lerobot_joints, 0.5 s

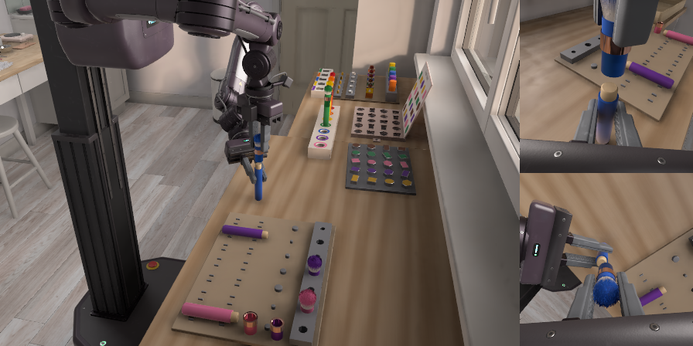R joints 93 19 -110 107 -72 -3 118, 389 -37 170, 0 -1 -100, 86 -52 0, 25. L joints 50 39 -123 101 34 -12 -128, 385 -30 70, 51 -75 -42, -83 -56 0, 19. Torso joints 800. Base. Camera 626 -1067 692, -19 85 -50, 98 22 0
{"right_j1.pos": 92.8, "right_j2.pos": 18.8, "right_j3.pos": -109.8, "right_j4.pos": 106.7, "right_j5.pos": -71.5, "right_j6.pos": -2.8, "right_j7.pos": 118.0, "right_grip.pos": 23, "left_j1.pos": 50.5, "left_j2.pos": 38.7, "left_j3.pos": -123.0, "left_j4.pos": 101.5, "left_j5.pos": 33.9, "left_j6.pos": -12.3, "left_j7.pos": -128.2, "left_grip.pos": 17, "t1.pos": 800.0, "forward.pos": 0.0, "left.pos": 0.0, "turn_left.pos": 0.0}

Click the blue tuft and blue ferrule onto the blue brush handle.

{"right_j1.pos": 92.1, "right_j2.pos": 17.5, "right_j3.pos": -110.1, "right_j4.pos": 106.2, "right_j5.pos": -71.0, "right_j6.pos": -3.3, "right_j7.pos": 118.8, "right_grip.pos": 0, "left_j1.pos": 50.3, "left_j2.pos": 38.6, "left_j3.pos": -123.0, "left_j4.pos": 101.2, "left_j5.pos": 34.0, "left_j6.pos": -12.2, "left_j7.pos": -128.2, "left_grip.pos": 0, "t1.pos": 801.2, "forward.pos": 0.0, "left.pos": 0.0, "turn_left.pos": 0.0}
